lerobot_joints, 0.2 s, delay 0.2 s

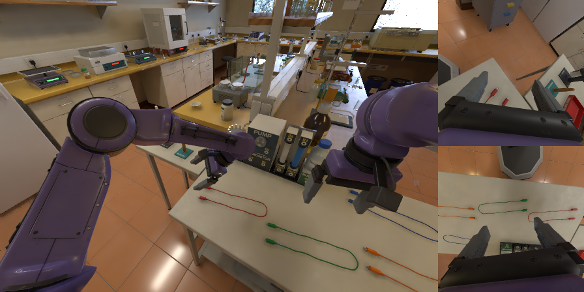R joints 151 49 59 117 -13 -111 93, 385 -177 1103, 0 0 -100, 0 100 0, 94. L joints 125 9 45 89 -23 -126 42, 494 191 964, -11 70 -71, 87 41 27, 94. Torso joints 696. Base. Camera 134 20 1422, 75 18 -64, 24 -97 0
{"right_j1.pos": 150.8, "right_j2.pos": 48.6, "right_j3.pos": 58.9, "right_j4.pos": 116.9, "right_j5.pos": -13.3, "right_j6.pos": -110.6, "right_j7.pos": 93.4, "right_grip.pos": 100, "left_j1.pos": 125.4, "left_j2.pos": 9.4, "left_j3.pos": 44.9, "left_j4.pos": 88.7, "left_j5.pos": -23.4, "left_j6.pos": -125.6, "left_j7.pos": 42.3, "left_grip.pos": 100, "t1.pos": 695.8, "forward.pos": 0.0, "left.pos": 0.0, "turn_left.pos": 0.0}

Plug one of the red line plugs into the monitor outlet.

{"right_j1.pos": 150.9, "right_j2.pos": 48.6, "right_j3.pos": 58.9, "right_j4.pos": 116.9, "right_j5.pos": -13.2, "right_j6.pos": -110.7, "right_j7.pos": 93.4, "right_grip.pos": 100, "left_j1.pos": 114.0, "left_j2.pos": -7.1, "left_j3.pos": 41.8, "left_j4.pos": 81.3, "left_j5.pos": -29.1, "left_j6.pos": -129.0, "left_j7.pos": 24.5, "left_grip.pos": 100, "t1.pos": 695.3, "forward.pos": 0.0, "left.pos": 0.0, "turn_left.pos": 0.0}
